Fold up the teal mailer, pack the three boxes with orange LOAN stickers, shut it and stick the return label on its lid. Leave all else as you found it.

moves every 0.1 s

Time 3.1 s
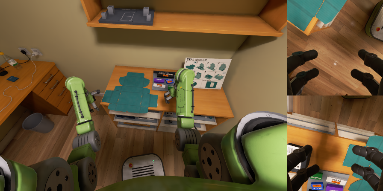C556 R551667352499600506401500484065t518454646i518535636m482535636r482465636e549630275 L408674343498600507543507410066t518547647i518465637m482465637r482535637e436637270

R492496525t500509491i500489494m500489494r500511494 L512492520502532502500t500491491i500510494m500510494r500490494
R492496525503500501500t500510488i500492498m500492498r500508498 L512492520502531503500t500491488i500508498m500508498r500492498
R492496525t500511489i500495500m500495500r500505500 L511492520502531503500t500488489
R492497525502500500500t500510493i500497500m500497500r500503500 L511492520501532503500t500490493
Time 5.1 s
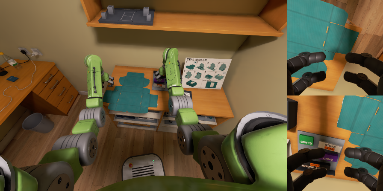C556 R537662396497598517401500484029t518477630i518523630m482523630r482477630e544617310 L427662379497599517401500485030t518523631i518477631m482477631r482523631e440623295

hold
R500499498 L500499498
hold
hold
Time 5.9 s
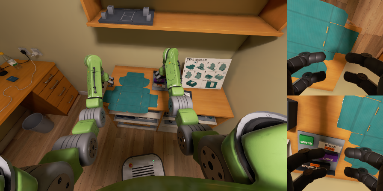C556 R537662396497598517401500484029t518477630i518523630m482523630r482477630e543618310 L427662378497599517401500484030t518523631i518477631m482477631r482523631e440623295

B512521486
B518532479
B523541473
B528548469
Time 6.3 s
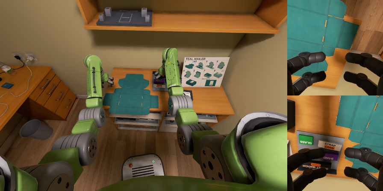C556 R535662397497598517401499484029t518477630i518523630m482523630r482477630e539617311 L426662379497598517401499484030t518523631i518477631m482477631r482523631e436623297

B531553465
B532554463
B531553464
B530551466
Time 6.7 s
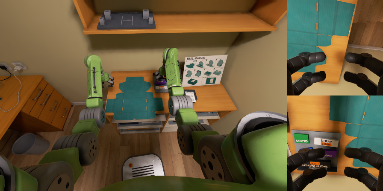C556 R537662396498598517401500484029t518477630i518523630m482523630r482477630e545617309 L428662379497599517401500485030t518523631i518477631m482477631r482523631e442623295

R503499498 B527546468
B522539473
B517531480
B511520487
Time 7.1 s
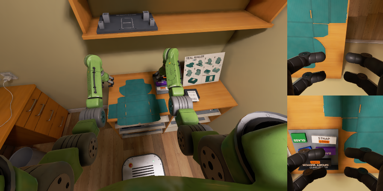C556 R538662395498599517401500484029t518477630i518523630m482523630r482477630e545618308 L428662378498599517401500484030t518523631i518477631m482477631r482523631e442623294

B505509493
hold
hold
hold
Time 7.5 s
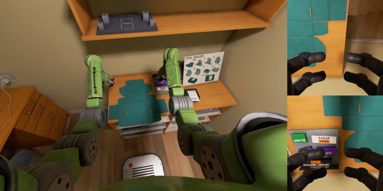C556 R537662396497598517401500485029t518477630i518523630m482523630r482477630e544618309 L428662378497598517401500485030t518523631i518477631m482477631r482523631e441623294

hold
hold
hold
hold
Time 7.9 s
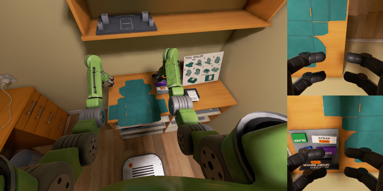C556 R537662396497598517401500484029t518477630i518523630m482523630r482477630e544617309 L427662378497599517401500485030t518523631i518477631m482477631r482523631e441623294

hold
hold
hold
R500502499 L500502499
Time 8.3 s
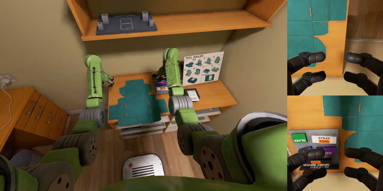C556 R537662396497598517401500484029t518477630i518523630m482523630r482477630e543618309 L427662378497599517401500484030t518523631i518477631m482477631r482523631e440623295

R499507499e500506502 L499507499e500506502
R499513499e500513502 L499513499e500513502
R500519499e500518502 L500518499e500518502
R500522499e500520502 L500522499e500520501
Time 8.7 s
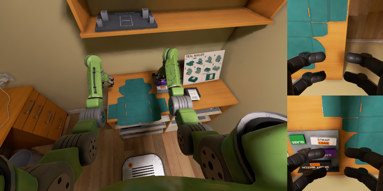C556 R537662396497598517401500484029t518477630i518523630m482523630r482477630e544618309 L427662378497599517401500484030t518523631i518477631m482477631r482523631e441623295

R500524498e500522501 L501524499e500521501
R500522498e500521501 L500523498e500520501
R500521498e500520502 L500521498e500519501
R500518499e500519502 L500518498e500518502
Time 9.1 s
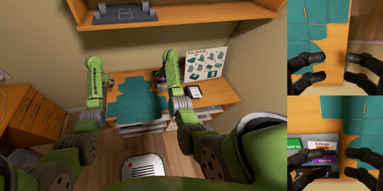C556 R537664396497598517401500484029t518477630i518523630m482523630r482477630e543618309 L427664378497599517401500484030t518523631i518477631m482477631r482523631e440624294

R500518499e500518503 L500518499e500518502
R500519499e500518502 L500519499e500519502
R500520499e500519502 L500520499e500519502
R500520499e500520502 L500519499e500519502
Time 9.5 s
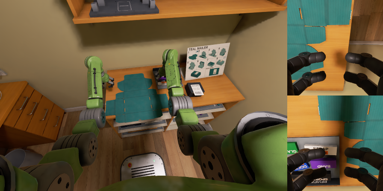C556 R537664396497598517401500484029t518477630i518523630m482523630r482477630e544618309 L427664378497599517401500484030t518523631i518477631m482477631r482523631e440624294

R500518499e500519502 L500518499e500519502
R500519498e500520502 L500519498e500520502
R500520498e500521502 L500520498e500520501
R500520499e500520502 L500520499e500519502
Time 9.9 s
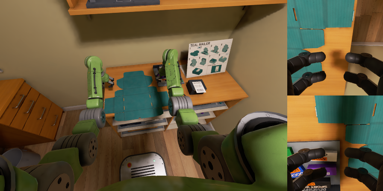C556 R537664396497598517401500484029t518477630i518523630m482523630r482477630e543618309 L427664378497599517401500484030t518523631i518477631m482477631r482523631e440624294

R500519499e500519502 L500519499e500519502
R500516499e500518502 L500516499e500518502
R500511498e500514503 L500511499e500515503
R501504499e500507502
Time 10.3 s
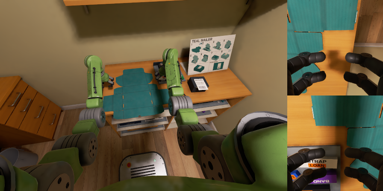C556 R537662396497598517401500484029t518477630i518523630m482523630r482477630e543618309 L427662378497599517401500485030t518523631i518477631m482477631r482523631e440623295

hold
R500498499
hold
hold
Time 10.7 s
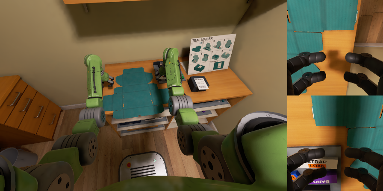C556 R537661396497598517401500484029t518477630i518523630m482523630r482477630e543617310 L427661379497599517401500484030t518523631i518477631m482477631r482523631e440623295

R500515499507501499500 L501519499
R501529498515501498500 L501536500
R501535497517501497500 L501540499
R501532498515501497500 L501535499
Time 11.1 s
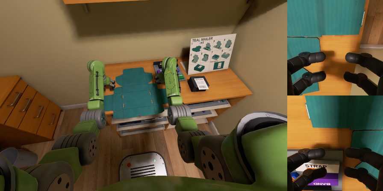C556 R537671396500594533401505486029t518477630i518523630m482523630r482477630e543628300 L427674379497599516401500484030t518523631i518477631m482477631r482523631e441626293

R500529497510501499500 L501529497
R499524496 L500521496
R496514494 L500511494
R492504493 L500503493
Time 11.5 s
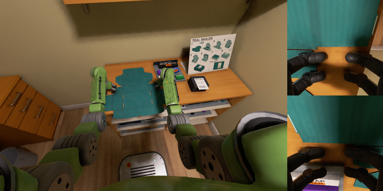C556 R537681396501591541401507488028t518477630i518521629m482523630r482477630e543635293 L428683378497599517401500485030t518523630i518477630m482477631r482523631e441629291

R489501493 L497502492
R489501494i500503502 L492502493
R489501496 L489502495
R488501497i500504503 L489502496
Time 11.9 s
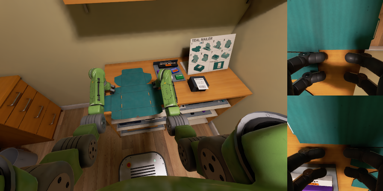C556 R532681394501591542401507488027t518477630i518520629m482523630r482477630e542635292 L425683376497598517401500484029t518522630i518477630m482477631r482523631e440630290

R488501497i500505503 L489502497t500501501
R490500497499500500500 L489502497
R496495500494499500500i500506503 L493502497
R501489503489499501500 Li500499502
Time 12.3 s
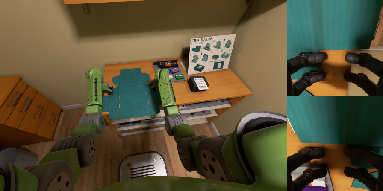C556 R529681393501592538401506487030t518477630i518523631m482523630r482477630e540634294 L421683376497598517401500484029t518522630i518477630m482477631r482523631e438630290

R503489503492500501500i500502501 Lt500502501
R501495500497500500500i500498499
R500499499
hold
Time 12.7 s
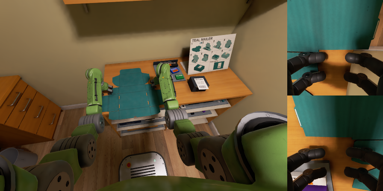C556 R529678394500595531401505486030t518477630i518524631m482523630r482477630e540630298 L421683376497598517401500484030t518523630i518477630m482477631r482523631e438630289

Ri500499499
hold
hold
Li500499502
hold
Lt500502501
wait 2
R500497498492500501500 L501497499498500499500
R498495494485499503500 L502492501496500498500t500501501
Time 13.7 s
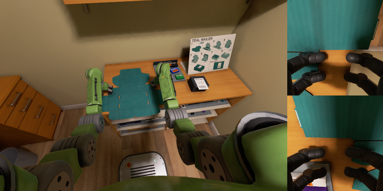C556 R529678394500596527401503486029t518477630i518523631m482523630r482477630e540629301 L421682375498599516401501484032t518524631i518477631m482477631r482523631e438629290

R486493485485499504500 L502488504496500497500t500499500
R472495473488499506500 L503488503496501497500i500501499
R463496466492499507500 L505490501496501496500
R460497463493499507500 L507493501496501494500
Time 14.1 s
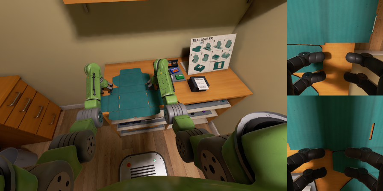C556 R519676383491599509401493484029t518477630i518523631m482523630r482477630e538626301 L423678376503600509401504485031t518524631i518477631m482477631r482523631e437623295

R459497463494500507500 L509497502496500493500
R459498464494500508500 L511500502497500493500
R459499465494499508500 L511503502498500494500
R459501467494499507500 L509503501498500495500
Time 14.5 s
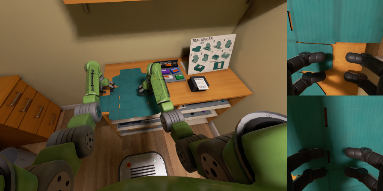C556 R503675369482598502403483485029t518477630i518523631m482523630r482477630e534630294 L427678378512599505402513485031t518524631i518477631m482477631r482523631e436618299

R462509475496500505500 L507506500499500496500
R467519484498500503500 L505508500
R480522493 L504510500500501499500
R494519498 L505508500
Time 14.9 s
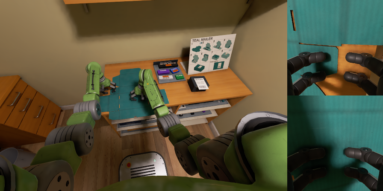C556 R488681360477597497404477486029t518477630i518523631m482523630r482477630e531633291 L430682379517599503403517485031t518524631i518477631m482477631r482523631e436617301

R500513499 L508505499
Rr500499501 L511503500
R501512498499499502500t500499502 L512503502
L510503502
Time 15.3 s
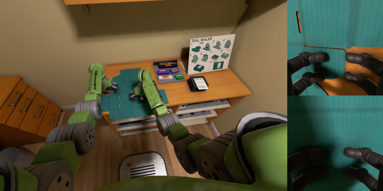C556 R487682362478598497403478486029t519478629i518523631m482523630r482478629e530632293 L433683380516599503402517486031t518524630i518477631m482477631r482523631e437616303

Rt500499503r500498502 L507501501t500499500
Rt500499503 L505498501499500499500
L504493501499500498500
Rr500498503 L504486501500500498500t500495499r500496499
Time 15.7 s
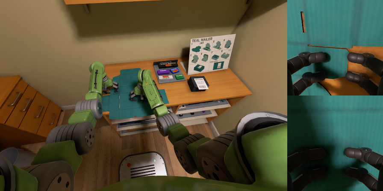C556 R487682362479598497403478486029t519477629i518523631m482523630r482478629e530632293 L434681380517598502403517485033t518526632i518477631m482477631r482526632e438616303

Rt500499504 L507481501501500498500
L511479501501500498500t500494498r500495498
Rt499498504 L517478502501500497500t500494498r500494498
L523479503501500497500t500493498
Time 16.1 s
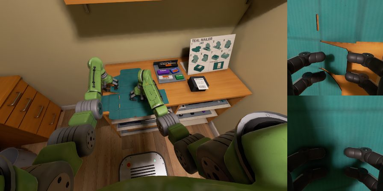C556 R487682362478598497403478486029t519478630i518523631m482523630r482478630e530632293 L437672381520598504403520486032t518525631i518477631m482477631r482525631e438616303

L528484503502500497500t500496499i500502499m500501500r500497499
Rr500497503 L531491503502500497500i500505498m500505498r500497499
Rt500498504 L532499504501500497500t500499500i500506497r500497499
L532505504501500497500i500503498r500499500
